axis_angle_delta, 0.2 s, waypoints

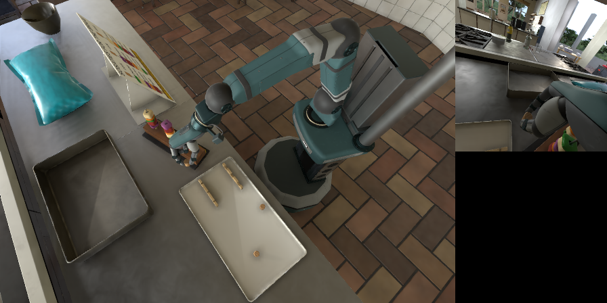R 649 174 175, 7 34 -94, 98 -19 1, 4, tips 15 33 124, 16 61 125, 7 45 63. Camera 583 477 810, -9 -43 -90, -97 23 -1

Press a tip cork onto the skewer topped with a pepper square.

position: -0.5 -5.4 1.7; rotation: -0.13 0.11 -0.99 4.5; gripper: 0.0; thumb: 0.1 0.9 -0.3; index: 0.1 -0.9 -0.3; middle: 0.0 0.0 0.0
